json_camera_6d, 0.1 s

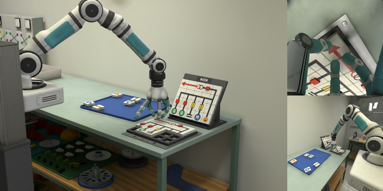R 67 98 2097, 1 96 27, 72 18 -67, 29, tips 0 -23 144, 109 -35 132, 13 18 145, -13 18 144, -110 -36 132. Base. Camera 1574, -1 -96 -27
{"arm": {"position": [0.067, 0.098, 2.097], "rotation": [0.698, -0.201, 0.687, 0.716, 0.184, -0.674], "gripper": 0.029, "thumb": [0.000, -0.023, 0.144], "index": [0.109, -0.035, 0.132], "middle": [0.013, 0.018, 0.145], "ring": [-0.013, 0.018, 0.144], "little": [-0.110, -0.036, 0.132]}, "base": [0.000, 0.000, 0.000]}

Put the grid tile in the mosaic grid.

{"arm": {"position": [0.054, 0.057, 2.112], "rotation": [0.689, -0.203, 0.696, 0.725, 0.181, -0.664], "gripper": 0.061, "thumb": [0.000, -0.039, 0.146], "index": [0.112, -0.036, 0.130], "middle": [0.022, 0.031, 0.147], "ring": [-0.022, 0.030, 0.147], "little": [-0.112, -0.036, 0.130]}, "base": [0.000, 0.000, 0.000]}
